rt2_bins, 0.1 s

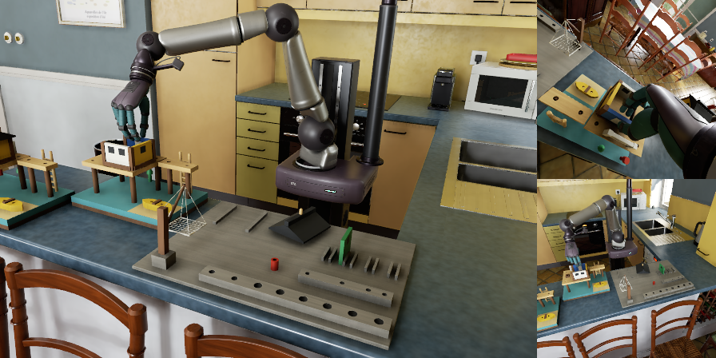R 460 -356 186, -6 3 -100, 100 0 -6, 16, tips 15 31 124, 24 63 125, 7 62 125, -10 41 65, -22 39 57. Base. Camera 1315 393 496, -85 -37 -36, -41 91 3

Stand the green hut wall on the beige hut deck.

0 131 138 132 128 128 123 196 128 128 128 128 128 128 128 128 128 128 127 128 128 128 128 128 128 128
